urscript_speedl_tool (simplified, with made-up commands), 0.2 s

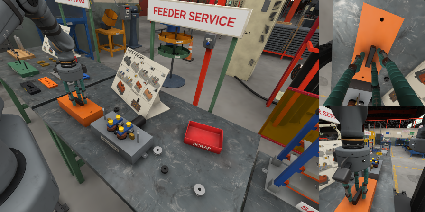R -394 491 670, 0 100 1, -39 -1 92, 45. Base. Camera 1385, 4 60 80, 100 -7 0

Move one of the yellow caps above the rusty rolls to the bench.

speedl(in_tool([0.003, -0.001, -0.055, 0.00, 0.00, 0.00]), a=5)
rq_move(165)
set_base([0.000, 0.000, 0.00])
